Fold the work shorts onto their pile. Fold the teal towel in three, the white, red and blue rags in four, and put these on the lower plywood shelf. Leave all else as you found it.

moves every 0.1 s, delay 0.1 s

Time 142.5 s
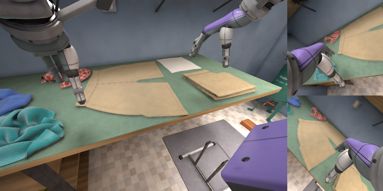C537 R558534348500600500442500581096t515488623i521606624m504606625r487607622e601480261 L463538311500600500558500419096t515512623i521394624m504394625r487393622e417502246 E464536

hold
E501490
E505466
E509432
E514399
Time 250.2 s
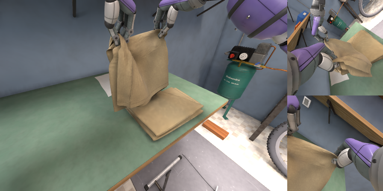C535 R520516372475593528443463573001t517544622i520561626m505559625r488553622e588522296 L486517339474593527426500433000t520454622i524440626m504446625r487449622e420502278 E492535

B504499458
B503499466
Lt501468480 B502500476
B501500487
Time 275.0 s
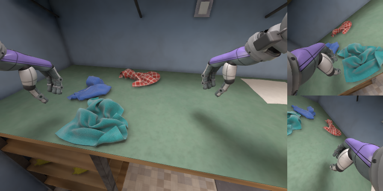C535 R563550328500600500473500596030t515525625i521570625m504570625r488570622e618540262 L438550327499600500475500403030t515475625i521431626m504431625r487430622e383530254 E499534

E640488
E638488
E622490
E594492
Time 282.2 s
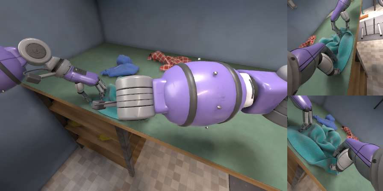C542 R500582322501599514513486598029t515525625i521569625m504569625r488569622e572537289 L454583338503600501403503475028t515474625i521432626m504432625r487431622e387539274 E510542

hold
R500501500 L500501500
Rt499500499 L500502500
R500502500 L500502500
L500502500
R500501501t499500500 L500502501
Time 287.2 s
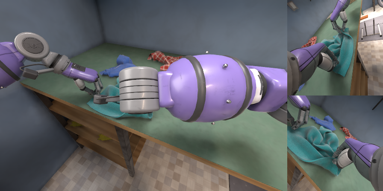C542 R502577322501599514513486598000t513544622i521557625m503558625r487553622e574536288 L454578338504600501403504476000t515447618i522446625m504453622r487451622e388539274 E510542

Lt505477486r500498500
R500500500 Lm501505498
hold
R500500500 L500500500t503484489i498520491m500504498
L500500499t502488492i499517493m500502499r500499500
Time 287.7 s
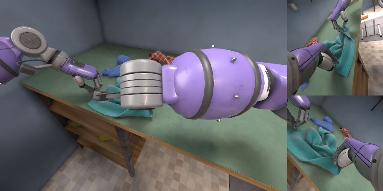C542 R503575322502599514513486598000t513544622i521557625m503558625r487553622e574534288 L454576339504600501403504476000t515447619i521445626m504453622r487449622e388538275 E510542

L500500498500500499500t500501499i500508498m500497502r500497500
L499500498500501498500t499518503i500495501m500489503r500492500
L499500498501501498500t498518505i498490503m499492503r500496500
L499501498501500498500t498521505i500490502m499488503r500492500
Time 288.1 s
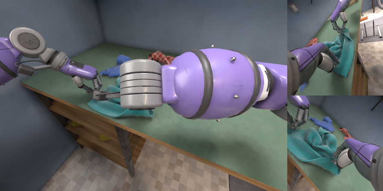C542 R503575322502599514513486598000t513544622i521557625m503558625r487553622e574534288 L454576338505600501403505477000t515452618i524445626m504449623r487444622e388538274 E510542

L499501497t499510503i499495501m500495501r500497500
L499501497500501498500t500509501i499493500m500492500r500492500
L500501497501501497500t501504501i498497499m501496500r500496500
L499502498501501497500t501506501i499495499m500493500r500494500
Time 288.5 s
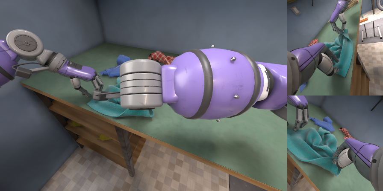C542 R503575322502599514513486598000t513544622i521557625m503558625r487553622e574534288 L454577337508600502403509477017t514469623i523436627m503438625r487438622e386538272 E510542

L499501499500501498500t501502500i499498499m500497500r500498500
L499502500500501498500t500505500i500495499m500494500r500494500
L500503500t500509500i500491500m500491500r500491500
L500505500t501508501i499493500
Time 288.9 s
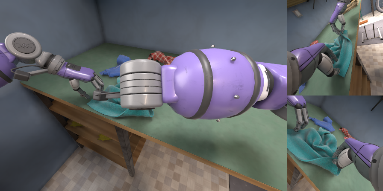C542 R503575322502599514513486598000t513544622i521557625m503558625r487553622e574534288 L454577336512599503403512479031t514476624i522430626m504431625r487430622e386538271 E510542

L500506500t501505501
L500508500
L500508500
L500508500
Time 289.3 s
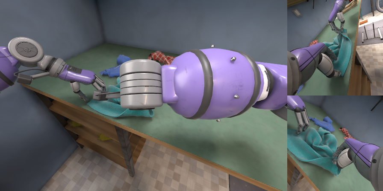C542 R503575322502599514513486598000t513544622i521557625m503558625r487553622e574534288 L454580336512599503403512479040t515481624i521426626m504426625r487425622e386539271 E510542

L500507500
L500505500
hold
hold
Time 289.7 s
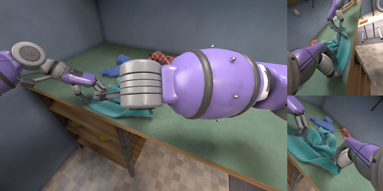C542 R503575322502599514513486598000t513544622i521557625m503558625r487553622e574534288 L454583336512599503403512479040t515481625i521426626m504426625r487425622e386540271 E510542

hold
L500501500
L501502500
L501503500
L500503499
L500503500
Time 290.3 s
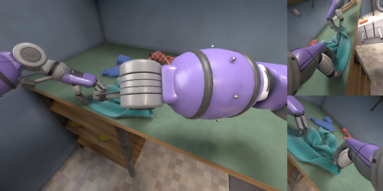C542 R503575322502599514513486598000t513544622i521557625m503558625r487553622e574534288 L454583336512599503403512479041t515481625i521426626m504426625r487425622e386540271 E510542

L500503500
hold
L500503500t500499500
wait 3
L501503500i500502500m500501500r500503500
L502503500t501490498i500507498m500503499r500507500
L503503501t502479495i500513497m501506498
